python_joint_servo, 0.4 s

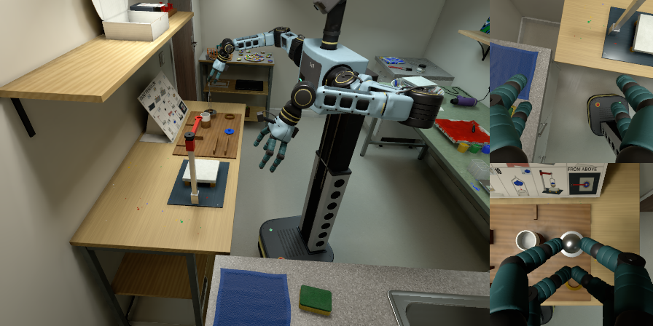R joints 98 96 -107 95 -98 56 -74, 462 -568 254, 41 -10 -90, -25 -97 0, 16, tips 18 -15 131, 19 16 131, -19 6 127, -19 -6 127. L joints 58 109 -50 131 -86 67 -68, 402 387 375, 42 -3 -91, -9 -100 -1, 99, tips 19 58 131, 19 -57 131, -19 -58 131, -19 58 131. Torso joints 925. Base. Camera 628 1074 886, -18 -77 -60, -98 20 4
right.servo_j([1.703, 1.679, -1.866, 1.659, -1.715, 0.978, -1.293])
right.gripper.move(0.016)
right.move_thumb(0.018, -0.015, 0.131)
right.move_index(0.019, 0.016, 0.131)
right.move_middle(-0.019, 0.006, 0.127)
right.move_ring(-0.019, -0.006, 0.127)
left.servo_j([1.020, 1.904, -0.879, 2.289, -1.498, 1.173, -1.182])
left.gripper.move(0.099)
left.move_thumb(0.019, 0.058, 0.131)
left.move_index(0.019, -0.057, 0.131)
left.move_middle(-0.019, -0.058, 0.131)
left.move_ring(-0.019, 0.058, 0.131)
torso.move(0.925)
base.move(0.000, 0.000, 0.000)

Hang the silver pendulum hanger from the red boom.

right.servo_j([1.745, 1.753, -1.705, 1.935, -1.777, 1.216, -1.106])
right.gripper.move(0.001)
right.move_thumb(0.018, 0.000, 0.124)
right.move_index(0.019, -0.009, 0.119)
right.move_middle(-0.019, -0.007, 0.121)
right.move_ring(-0.019, 0.007, 0.121)
left.servo_j([1.020, 1.905, -0.880, 2.288, -1.498, 1.172, -1.183])
left.gripper.move(0.100)
left.move_index(0.019, -0.058, 0.131)
